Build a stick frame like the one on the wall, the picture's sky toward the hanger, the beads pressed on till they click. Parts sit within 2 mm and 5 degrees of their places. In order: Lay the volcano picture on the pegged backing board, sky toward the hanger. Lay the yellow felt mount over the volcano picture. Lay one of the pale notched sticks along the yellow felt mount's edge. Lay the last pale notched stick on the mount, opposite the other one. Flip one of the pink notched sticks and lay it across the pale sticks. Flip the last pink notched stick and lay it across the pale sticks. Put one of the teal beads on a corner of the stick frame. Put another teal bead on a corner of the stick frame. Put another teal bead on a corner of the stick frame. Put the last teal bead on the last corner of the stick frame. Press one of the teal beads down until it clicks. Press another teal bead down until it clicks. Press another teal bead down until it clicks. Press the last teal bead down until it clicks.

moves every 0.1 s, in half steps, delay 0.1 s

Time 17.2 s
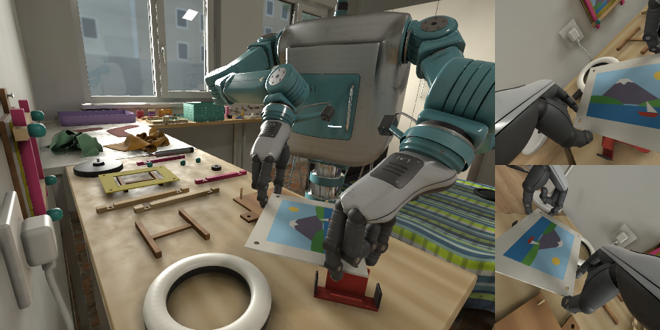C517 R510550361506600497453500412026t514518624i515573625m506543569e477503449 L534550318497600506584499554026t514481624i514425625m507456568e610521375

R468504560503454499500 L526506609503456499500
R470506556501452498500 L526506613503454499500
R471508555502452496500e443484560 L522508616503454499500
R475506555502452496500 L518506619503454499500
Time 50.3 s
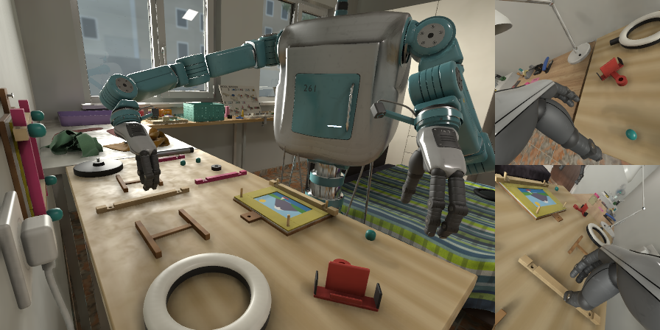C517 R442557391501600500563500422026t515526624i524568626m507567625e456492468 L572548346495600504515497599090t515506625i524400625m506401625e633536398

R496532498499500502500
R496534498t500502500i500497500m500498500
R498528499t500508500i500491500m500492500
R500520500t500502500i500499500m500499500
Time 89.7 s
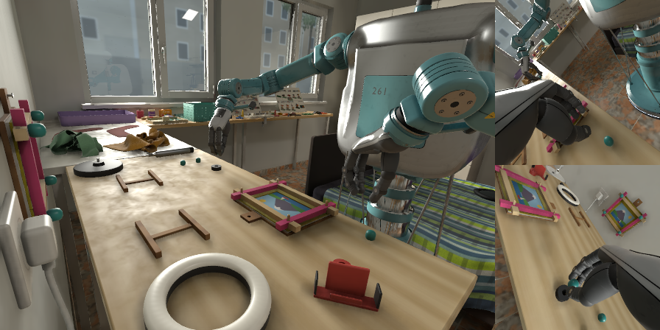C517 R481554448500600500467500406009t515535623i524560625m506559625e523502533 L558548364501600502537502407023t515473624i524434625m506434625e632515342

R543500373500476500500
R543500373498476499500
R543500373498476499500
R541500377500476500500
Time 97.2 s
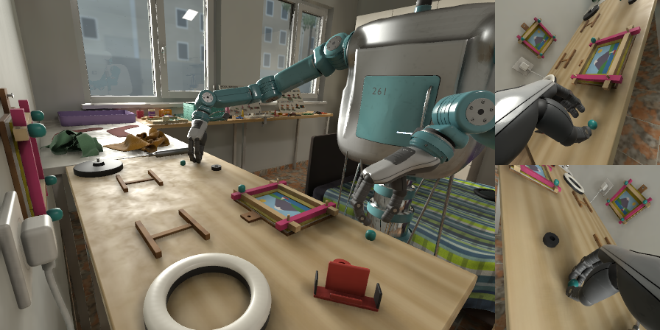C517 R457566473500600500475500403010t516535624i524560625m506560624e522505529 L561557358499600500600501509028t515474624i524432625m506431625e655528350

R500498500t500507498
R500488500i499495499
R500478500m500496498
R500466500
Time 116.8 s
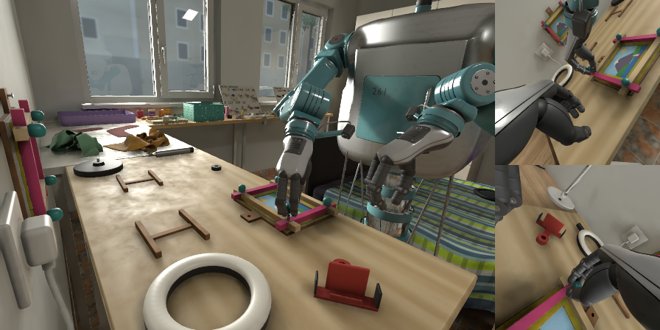C517 R523557363501600500451500413008t515534624i523553624m506560625e535518457 L564548356499600500594501534026t515474624i523432626m506432625e653529351

Ri500502501
R500498500t499504499m500497499
hold
hold
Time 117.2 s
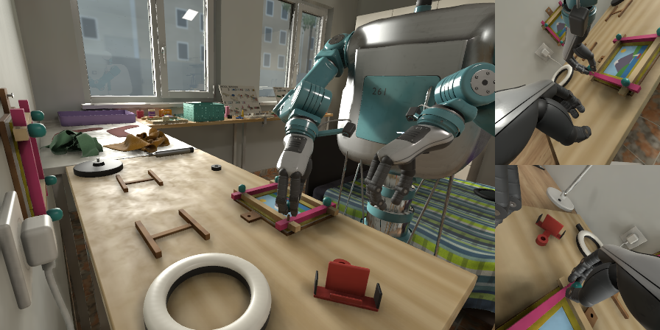C517 R523556362501600500451500413010t515533624i523556625m507560625e535518456 L564548356499600500594501534026t515474624i523432626m506432625e653529351

hold
R498502499
R499504497
R500504496
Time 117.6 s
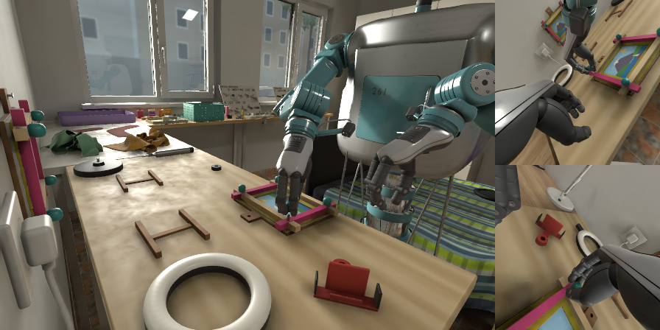C517 R523557362501600500451500413010t514533624i523556625m507560625e535518456 L564548356499600500594501534026t515474624i523432626m506432625e653529351

R502504496
R501504498
R501504498
hold
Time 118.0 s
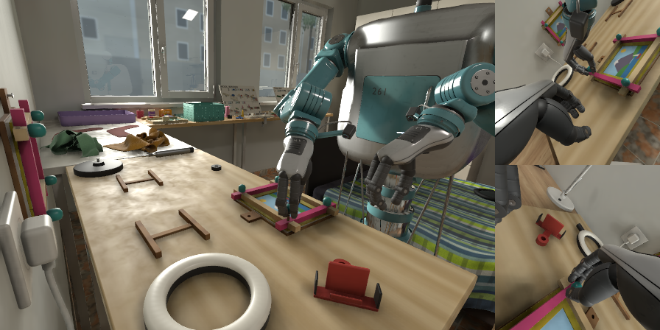C517 R523558362501600500451500413010t514533624i523556625m507560625e535518456 L564548356499600500594501534026t515474624i523432626m506432625e653529351

hold
hold
R500502500
Rt501504499
R500504500
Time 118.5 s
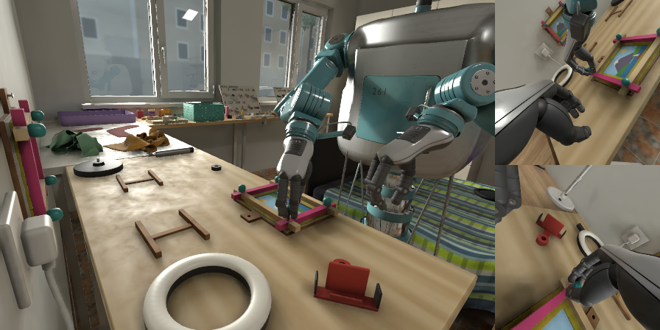C517 R523558362501600500451500413010t515533624i523556625m507560625e535518456 L564548356499600500594501534026t515474624i523432626m506432625e653529351

R501504498
R500506500
R500504500
R500504500
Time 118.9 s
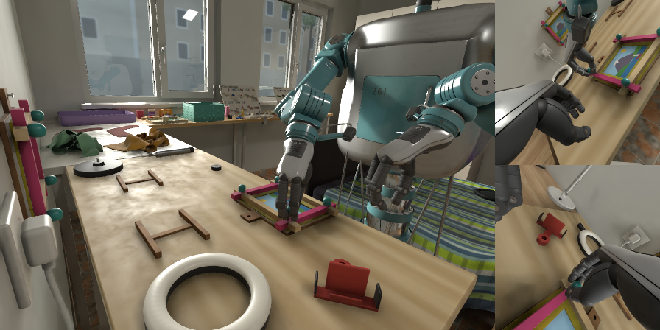C517 R523559362501600500451500413010t516533624i523556625m507560625e536518456 L564548356499600500594501534026t515474624i523432626m506432625e653529351

R500504500
R500504500
hold
hold
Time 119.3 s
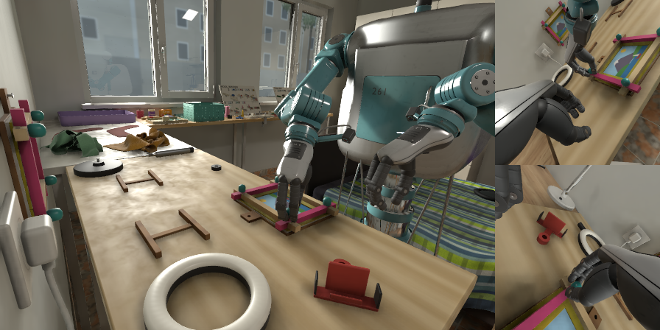C517 R523559362501600500451500413010t516533624i523556625m507560625e536518456 L564548356499600500594501534026t515474624i523432626m506432625e653529351

hold
R500502500
hold
R500504500
R500504500
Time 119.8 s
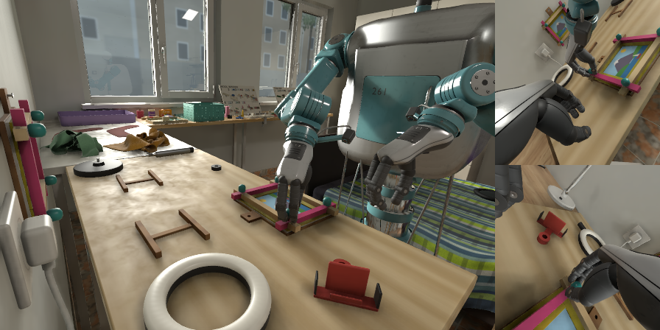C517 R523560362501600500451500413010t516533624i523556625m507560625e536519456 L564548356499600500594501534026t515474624i523432626m506432625e653529351

R500504500
hold
hold
Lt501500500
Lt515496501i501490501m501495502
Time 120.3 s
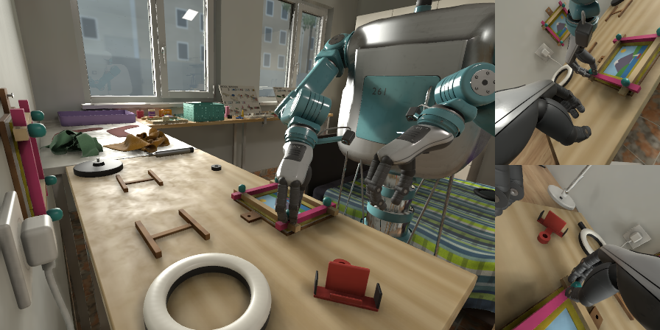C517 R523560362501600500451500413010t516533624i523556625m507560625e536519456 L564548356499600500594501534026t515474624i523432626m506432625e653529351

Lt539476492i503467498m501476504
Lt549457477i503441484m500443497
Lt535443461i502443476m498430482
Lt502442455i500461476m497443473
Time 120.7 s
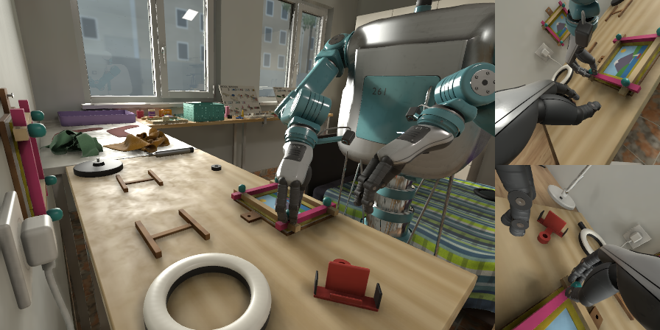C517 R523560362501600500451500413010t516533624i523556625m507560625e536519456 L564548356499600500594501534043t568434604i527376614m506377624e653529351

Lt486461470m498470478
Lt490483486i499496496m499492493
Lt496499500i496510510m500507507
Lt499514510i491540525m499547522
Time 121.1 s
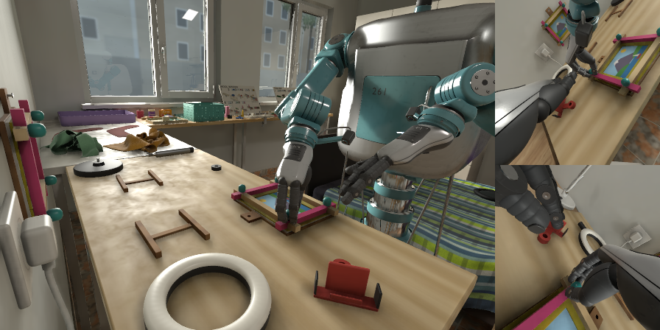C517 R523560362501600500451500413010t516533624i523556625m507560625e536519456 L564548356499600500594501534027t558397574i526361601m504349605e653529351

Lt490529514i491570525m500590504
Lt478541508i495576512m502592465
Lt468545496i500550501m503556449
hold
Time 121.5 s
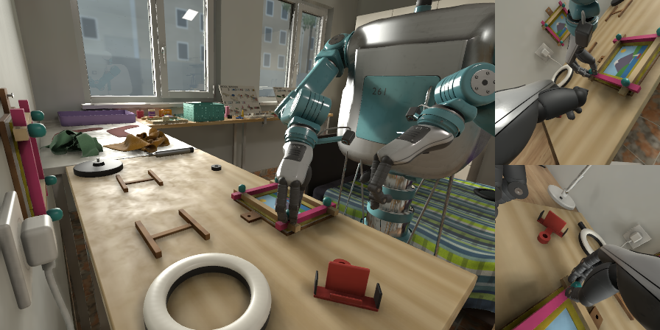C517 R523560362501600500451500413010t516533624i523556625m507560625e536519456 L564548356499600500594501534000t536438586i516442627m506454588e653529351

Lt488516497i500505499
Lt495504498i500504499m500500496
Rt499503499 Lt497502499i500504499
R500502500t500501500m500499500 Lt498502499
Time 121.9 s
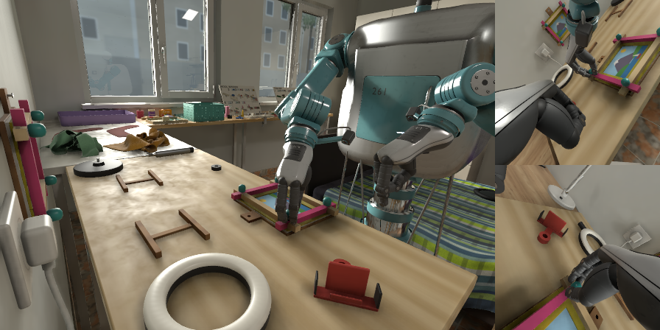C517 R523560362501600500451500413010t516533624i523556625m507560625e536519456 L564548356499600500594501534000t523454581i517450625m506456574e653529351

Rt500499500i500501500m500501500 Lt498502499
Rt500499500i500502500m500502500 Lt499501499
Rt500498500i500503500m500502500 Lt499500499
Rt500497500i500503500m500503500
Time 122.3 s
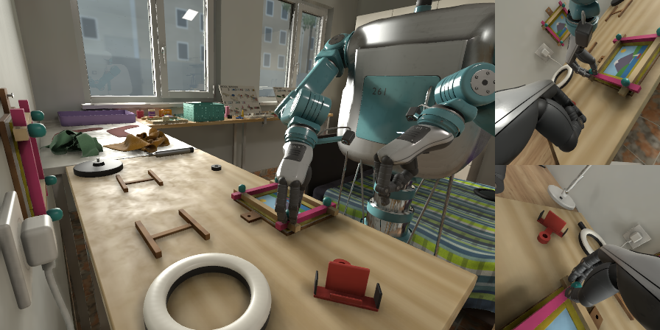C517 R523560362501600500451500413013t516532624i523558625m507562625e536519456 L564548356499600500594501534000t521456580i517452625m506456574e653529351

R500496500t500493500i500507500m500505500 L499500502
R496482503t500492500i500508500 L492502511500508504500
R488466510t500495500 L482504525499516511500
R462462534t500499500 L469510545498528517500
